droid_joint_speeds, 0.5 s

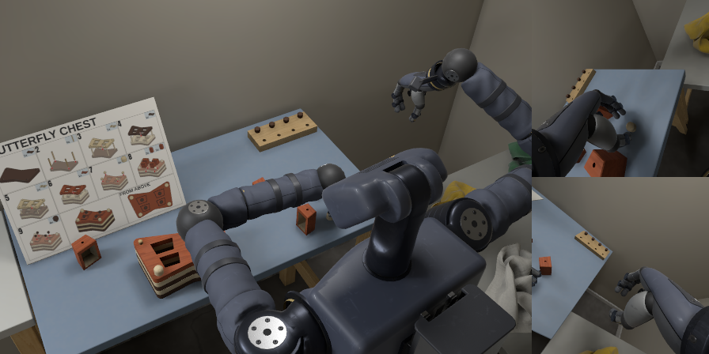R joints 125 95 -92 117 85 -87 27, 418 -451 253, 0 0 -100, 100 -10 0, 32, tips 15 23 124, 23 70 126, 6 71 125, -10 40 66, -22 39 60. L joints 85 -7 -94 95 51 -69 64, 413 -227 49, 0 0 -100, -71 71 0, 34, tips 15 -22 125, 23 -71 125, 6 -72 125, -10 -40 66, -21 -39 60. Torso joints 672. Base. Camera -297 500 1147, 57 -42 -71, -58 -81 1

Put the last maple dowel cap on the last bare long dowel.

[0.00, 0.01, 0.00, 0.00, 0.00, 0.01, 0.00, 0.66, 0.000, 0.000, 0.000, 0.000, 0.000, 0.000, 0.000, 0.000, 0.000, 0.000, 0.000, 0.000, 0.000, 0.000, 0.000, -0.19, 0.01, 0.02, -0.03, -0.16, -0.03, -0.07, 0.64, 0.000, 0.000, 0.000, 0.000, 0.000, 0.000, 0.000, 0.000, 0.000, 0.000, 0.000, 0.000, 0.000, 0.000, 0.000, 0.003, 0.000, 0.000, 0.000]
